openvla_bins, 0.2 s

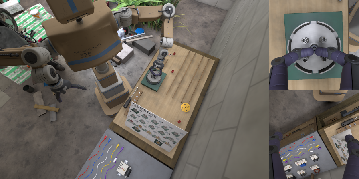R -355 28 748, 4 39 92, 88 -46 16, 126, tips 0 -74 146, 0 74 147. L 175 -128 1153, -18 67 72, -86 -46 22, 1, tips 0 10 130, 0 -8 131. Base. Camera 1961, -4 -39 -92

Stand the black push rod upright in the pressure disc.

128 128 128 128 128 128 255 128 128 128 128 128 128 128 128 130 143 136 124 0 128 128 128 128 128 128 128 128 128
